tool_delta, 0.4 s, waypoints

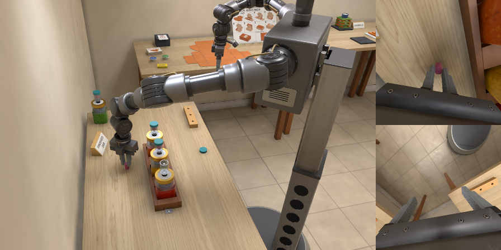R 184 742 1676, 0 100 0, -14 0 -99, 110. L -257 933 1057, 0 100 0, 94 0 -34, 18. Base. Camera 1832, 1 57 82, 100 -1 0

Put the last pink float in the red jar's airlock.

R500500500 L464589371501500499495 B500500500
